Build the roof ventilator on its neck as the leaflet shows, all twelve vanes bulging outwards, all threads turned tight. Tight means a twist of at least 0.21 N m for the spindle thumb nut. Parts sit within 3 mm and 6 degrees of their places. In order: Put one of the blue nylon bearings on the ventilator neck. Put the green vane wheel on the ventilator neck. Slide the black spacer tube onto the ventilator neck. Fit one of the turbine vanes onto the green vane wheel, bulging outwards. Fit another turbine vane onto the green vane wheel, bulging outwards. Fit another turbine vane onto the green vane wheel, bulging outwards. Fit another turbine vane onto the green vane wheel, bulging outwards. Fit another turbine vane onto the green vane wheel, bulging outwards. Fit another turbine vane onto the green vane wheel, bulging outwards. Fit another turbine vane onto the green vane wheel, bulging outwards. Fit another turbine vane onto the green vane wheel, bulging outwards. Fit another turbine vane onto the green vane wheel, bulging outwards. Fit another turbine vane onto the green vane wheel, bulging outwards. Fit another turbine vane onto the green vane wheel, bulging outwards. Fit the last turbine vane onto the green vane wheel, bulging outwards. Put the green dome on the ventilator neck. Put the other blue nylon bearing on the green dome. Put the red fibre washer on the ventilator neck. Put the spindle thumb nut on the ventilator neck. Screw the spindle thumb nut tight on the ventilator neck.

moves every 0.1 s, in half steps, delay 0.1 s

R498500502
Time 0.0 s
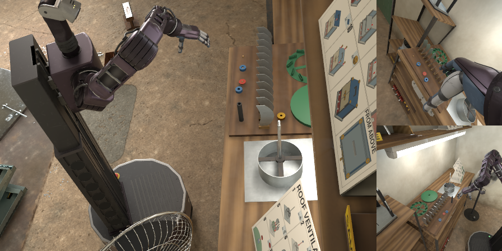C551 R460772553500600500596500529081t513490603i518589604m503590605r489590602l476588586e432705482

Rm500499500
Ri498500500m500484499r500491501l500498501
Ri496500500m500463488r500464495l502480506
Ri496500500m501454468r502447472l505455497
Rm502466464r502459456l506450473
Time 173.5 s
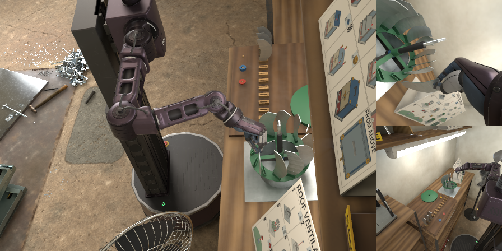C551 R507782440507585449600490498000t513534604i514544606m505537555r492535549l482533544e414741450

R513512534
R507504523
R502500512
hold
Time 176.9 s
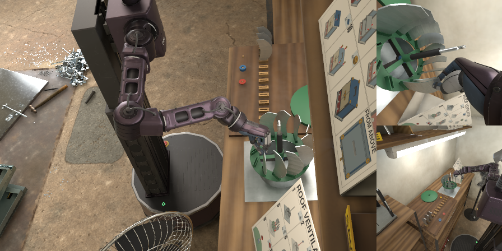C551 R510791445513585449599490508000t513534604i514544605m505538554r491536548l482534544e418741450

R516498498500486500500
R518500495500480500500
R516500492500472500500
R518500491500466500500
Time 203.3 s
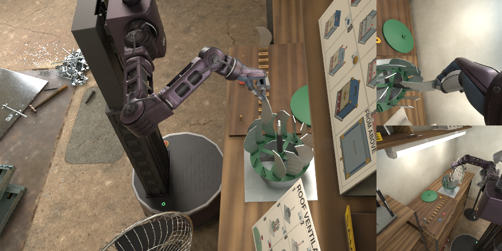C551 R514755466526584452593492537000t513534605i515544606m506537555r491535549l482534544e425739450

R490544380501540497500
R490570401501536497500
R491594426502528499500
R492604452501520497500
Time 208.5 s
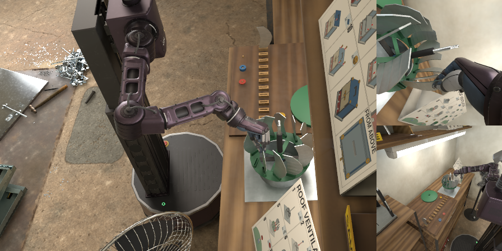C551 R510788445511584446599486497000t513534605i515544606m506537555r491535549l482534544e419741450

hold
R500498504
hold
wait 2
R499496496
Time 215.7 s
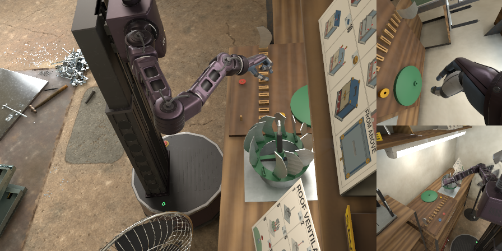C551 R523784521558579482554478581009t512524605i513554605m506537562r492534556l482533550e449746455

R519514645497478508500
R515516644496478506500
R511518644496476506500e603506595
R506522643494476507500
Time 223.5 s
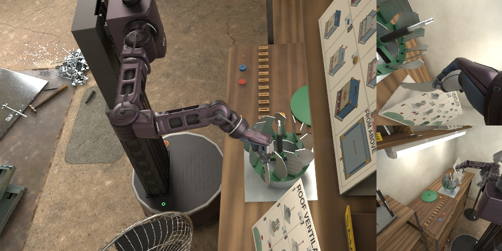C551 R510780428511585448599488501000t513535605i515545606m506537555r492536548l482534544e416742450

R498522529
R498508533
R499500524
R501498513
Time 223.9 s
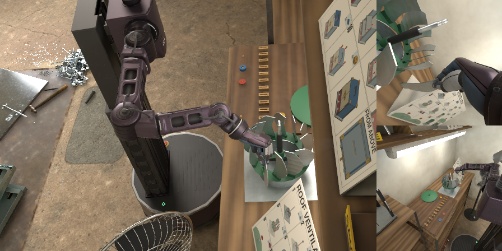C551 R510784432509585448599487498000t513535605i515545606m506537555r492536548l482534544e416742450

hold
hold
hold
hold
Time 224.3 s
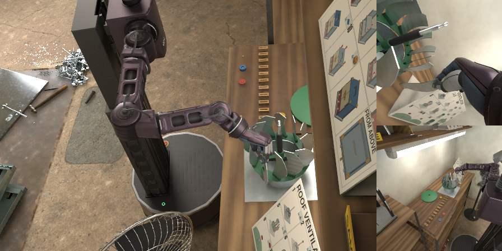C551 R510784433509585448599488498000t513535605i515545606m506537555r492536548l482534544e416742450

hold
R499500503
hold
R500502504499500496500
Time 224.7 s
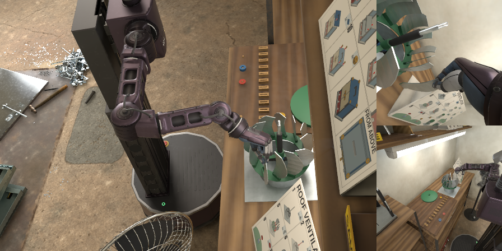C551 R510784433509585448599488498000t513535605i515545606m506537555r492536548l482534544e416742450

R500502506498498494500
R498504507497498493500
R498504505497500493500
R500502504498500494500
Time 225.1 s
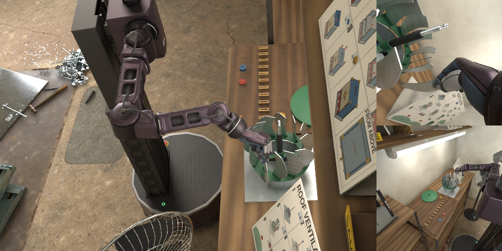C551 R510785433513584447599484499000t513535605i515545606m506537555r492536548l482534544e415742450

hold
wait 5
R501500504
hold
hold
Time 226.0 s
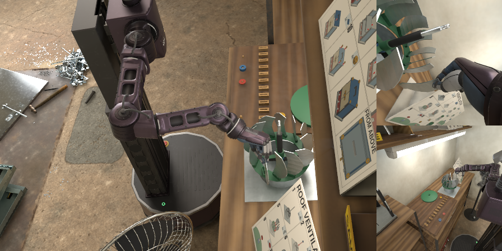C551 R510785434514583446598482499000t513535605i515545606m506537555r492536548l482534544e415742450

hold
R499498515e502486499
R499498530e504486499
R498498546e504490500
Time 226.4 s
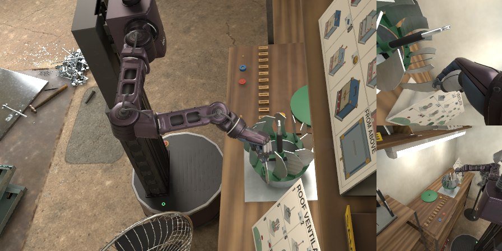C551 R510785435515583446598482499000t513535605i515545606m506537555r492536548l482534544e415742450

R497502553e504502500
R497500548
R496502540
R498504522
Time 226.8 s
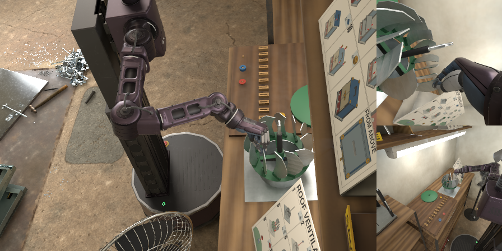C551 R510785444515583446598482499000t513535605i515545606m506537555r492536548l482534544e416740450

R498508511
R500508504
R501508502
R501510502
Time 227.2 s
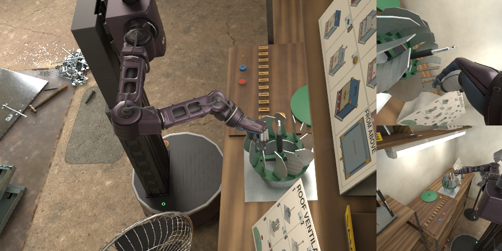C551 R509787446514583446598482499000t513535605i515545606m506537555r492536548l482534544e417741450

R501512502
R499512503
R499512503
R499510503
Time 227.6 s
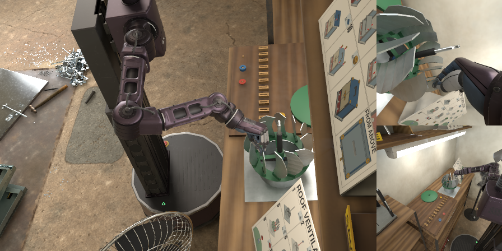C551 R509789445515583446598482499000t513535605i515545606m506537555r492536548l482534544e417741450

R501508502499502498500
R501504502
hold
hold
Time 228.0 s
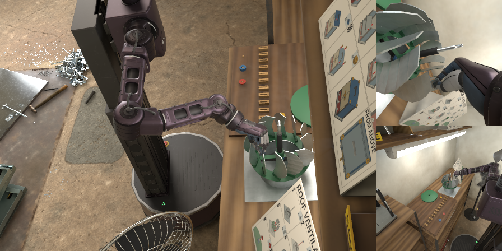C551 R509791445515583446598481498000t513535605i515545606m506537555r492536548l482534544e418741450

hold
R504498505500498500500
R508500505500494500500
R512500504500490500500
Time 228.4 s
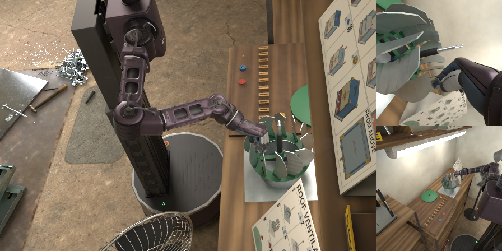C551 R510791446515583446598481499000t513535605i515545606m506537555r492536548l482534544e418741450

R513500499500484500500
R513498495500480500500
R510498492500478500500
R509498495500480500500
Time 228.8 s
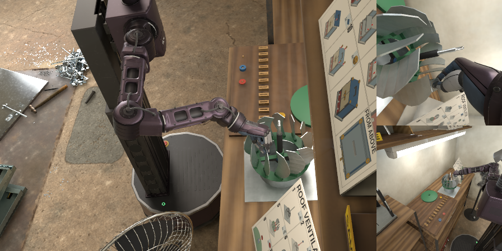C551 R512791445521583448598481509000t513535605i515545606m506537555r492536548l482534544e417741450

R507498495500484500500
hold
R502498499500496500500t502506498i500493498
R499500503t501502499i500498499
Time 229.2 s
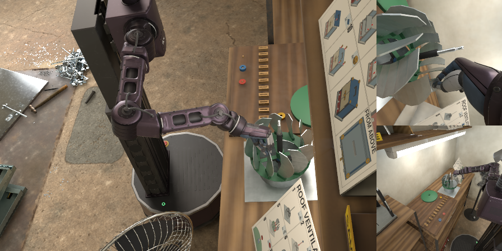C551 R513791444525583450597482518000t513535605i515545606m506537555r492536548l482534544e416740450

Rt500499500i500501500
Rt500498500i500504500
Rt500497499i500507500
Rt500492499i498512499m500500503r500500502l500499502
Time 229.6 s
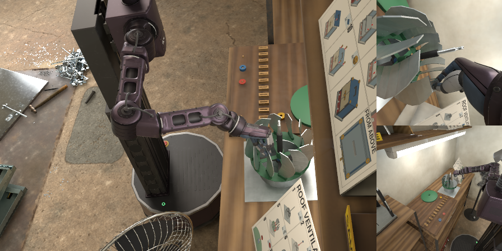C551 R513791444525583450597482518000t513531605i515545606m506537555r492536548l482534544e416740450

Ri498509498m500500505r500499503l501498503
Rt500495500i499505499m500500505l500499504
Rt500499500i499500500m500500502r500498503
Rm499500502r500498503l500500502
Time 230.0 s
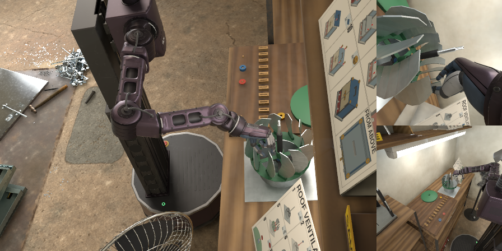C551 R513791444525583450597482518009t513525604i513555605m506537560r492535551l482533548e416740450

hold
Rm500500502r500500502l500500501
Rl500500501
Rm500500501
Rr500501501
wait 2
R503500497
R507500491t500504500i501496500
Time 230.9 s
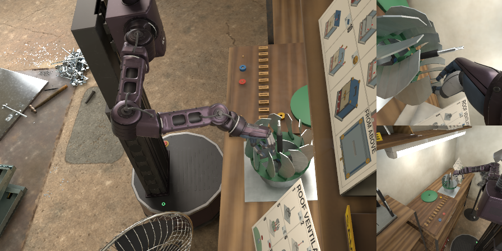C551 R513791444525583450597482518008t513525604i513554605m505537562r492534555l482533550e416740450

R509502486
R508502488t500504500i500496500
R506502493t500504500i500496500
Rt500504500i500496500
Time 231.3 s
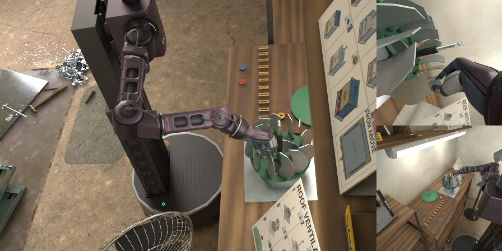C551 R515791441525583450597482518002t513529604i513550605m505537562r492534555l482533550e417740450

Rt499504500i500496500
Rt500504500i501496500
Rt500505500i501496500
Rt500502499i500498499
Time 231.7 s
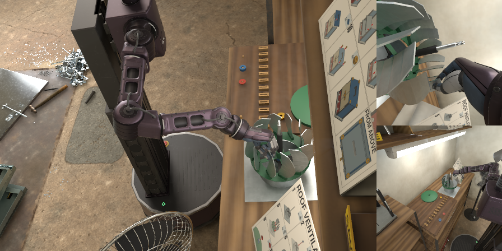C551 R515791441525583450597482518000t513533605i514545606m505537562r492534555l482533550e418740450

Rt501506497i501494497m500500499r500500499l500500499
Rt501507497i501493497m500500497r500500497l501500498
hold
Rt501507498m500500497r499500498l501500498
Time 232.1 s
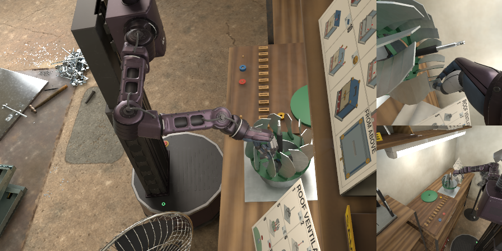C551 R515791441525583450597482518000t513534604i514544605m505537560r492534553l482533548e418740450

Rm500500497r499500498l500500498
Rr500500498l500500498
Rm500500497r500500498l500500498
R499496503
R499494503499500498500
R498492505499500496500m500501499r500501499l500501499
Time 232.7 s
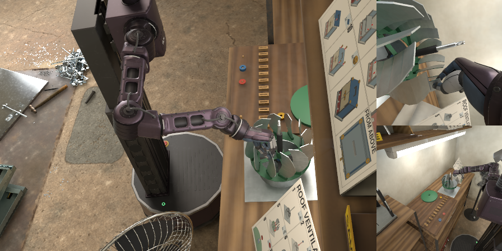C551 R515791441525583450597482518000t513534604i514544605m505537555r492534550l482533545e417740450

R494494507495500493500
R492496507494500490500
R488498509493500488500
R490502508495498491500r500501499l500501499
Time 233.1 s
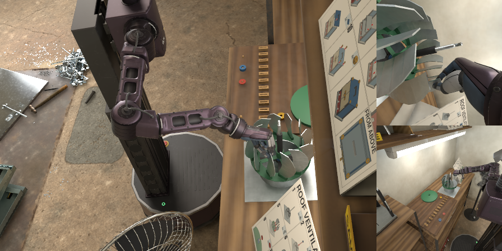C551 R514790441529581448596478519000t513534604i514544605m505538554r492535549l482534544e416740450

R496506506498498494500
R500508504
R501508502
hold
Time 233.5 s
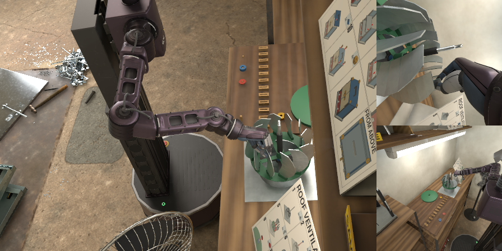C551 R513791442533578447594474520000t513534604i514544605m505538554r492536548l482535544e414741450

hold
hold
R493498505500502500500
R487498505500504500500
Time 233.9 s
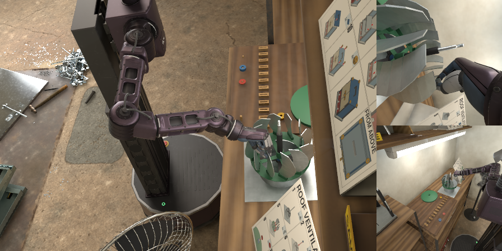C551 R513792442533578447594474520000t513534604i514544605m505538554r492536548l482535544e414741450

R483498506498508501500
R485498506498510501500
R492500507
Rt501505498i501495498
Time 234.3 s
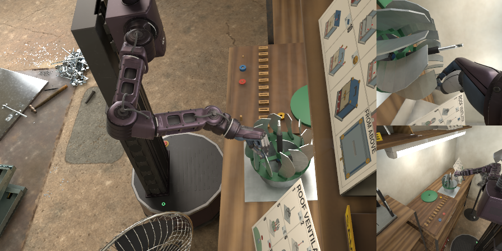C551 R510792443530578445595474516000t513534604i514544605m505538554r492536548l482535544e412741450

Rt500502500i500498500
Rt500499500i500501500
Rt500497500i500503500
Rt500495500i499505500
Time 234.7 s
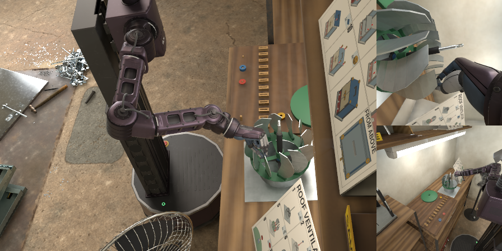C551 R510792443530578445595474515000t512533605i514545606m505538554r492536548l482535544e412741450

Rt500493500i499508500m500500502r500498502l500500502
Ri499506500m500499506r500498503l500500503
Rm500499505r500499505l500499503
Rm500501503r500500504l500500502
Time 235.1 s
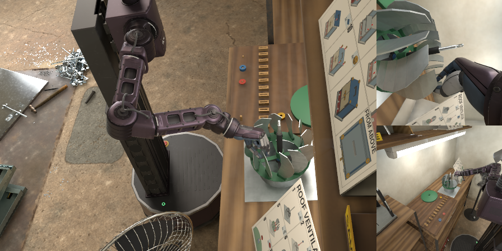C551 R510792443530578445595474515006t512526604i513552605m505537557r492534550l482535545e412741450

Rm500500502l501498503
Rr500500502l501499503
hold
Rm500500501l500500501
Rm500500501
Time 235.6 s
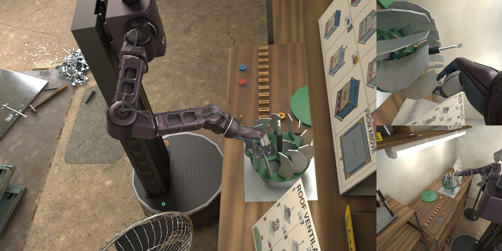C551 R510792443530578445595474515007t512525604i513554605m505537562r492534555l482533550e412741450

Rm500500501
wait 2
R505498490
R508498476
R512500463
R510500460
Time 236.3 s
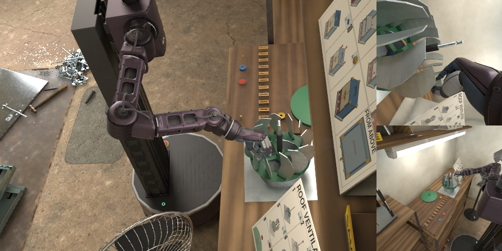C551 R511792440530578445596474515007t512525604i513554605m505537562r492534555l482533550e413741450

R508500460
R504500466
R496500474
R488500485
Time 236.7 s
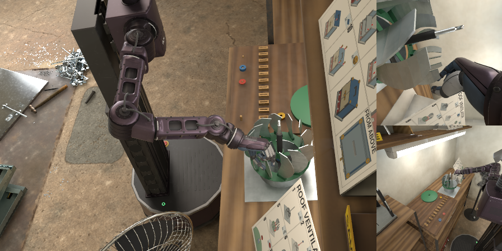C551 R512792432530578445595474515007t512525604i513553605m505537562r492534555l482533550e414740450

R486500497
R490500508
R495500515
R498500516
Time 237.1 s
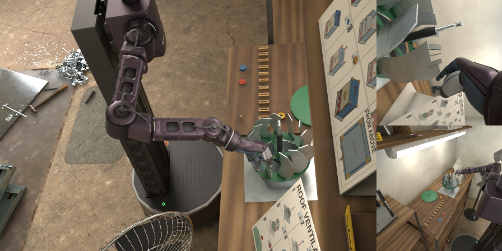C551 R510792432530578445595474515007t512525604i513553605m505537562r492534555l482533550e412740450

R498500516
R497500514
hold
hold
